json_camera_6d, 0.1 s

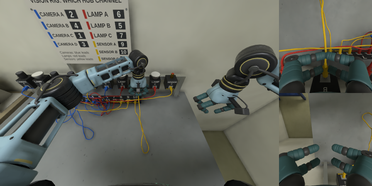R 288 71 398, -1 69 73, -100 0 0, 25, tips 19 -21 109, 19 21 109, -19 21 109, -19 -20 109. L -6 10 559, 0 69 73, -100 0 0, 0, tips 19 5 107, 19 -6 107, -19 -12 107, -19 11 108. Base. Head 0 47. Camera 574, 0 -68 -73
{"right": {"position": [0.288, 0.071, 0.398], "rotation": [-0.001, 0.728, -0.686, -1.000, -0.005, -0.003], "gripper": 0.025, "thumb": [0.019, -0.021, 0.109], "index": [0.019, 0.021, 0.109], "middle": [-0.019, 0.021, 0.109], "ring": [-0.019, -0.020, 0.109]}, "left": {"position": [-0.006, 0.010, 0.559], "rotation": [-0.006, 0.726, -0.688, -1.000, -0.004, 0.005], "gripper": 0.000, "thumb": [0.019, 0.005, 0.107], "index": [0.019, -0.006, 0.107], "middle": [-0.019, -0.012, 0.107], "ring": [-0.019, 0.011, 0.108]}, "base": [0.000, 0.000, 0.000], "head": [0.000, 0.815]}

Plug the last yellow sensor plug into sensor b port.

{"right": {"position": [0.288, 0.071, 0.398], "rotation": [-0.001, 0.727, -0.687, -1.000, -0.004, -0.002], "gripper": 0.025, "thumb": [0.019, -0.021, 0.109], "index": [0.019, 0.021, 0.109], "middle": [-0.019, 0.021, 0.109], "ring": [-0.019, -0.021, 0.109]}, "left": {"position": [-0.006, 0.009, 0.561], "rotation": [-0.006, 0.725, -0.688, -1.000, -0.003, 0.005], "gripper": 0.000, "thumb": [0.019, -0.005, 0.098], "index": [0.019, 0.009, 0.093], "middle": [-0.019, 0.005, 0.093], "ring": [-0.019, -0.006, 0.092]}, "base": [0.000, 0.000, 0.000], "head": [0.000, 0.815]}
